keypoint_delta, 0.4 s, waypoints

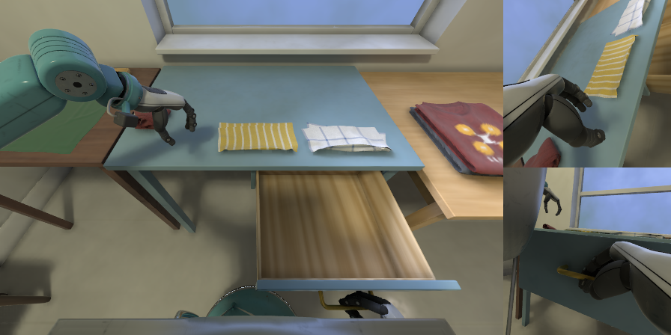R 224 532 -25, -71 63 31, -6 -49 87, 0, tips 16 49 121, 22 59 124, 5 46 122. L -179 314 332, 0 100 0, -57 0 -82, 46, tips 15 -16 124, 21 -77 125, 4 -78 125. Base. Head 0 54. Camera 1210, 0 81 58, 100 0 0

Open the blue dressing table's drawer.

R501497499500500499500500499t500496500i500503500m500504500 L500500500497500496502499503t500500500i500499500m500499500 B500500500 E501500
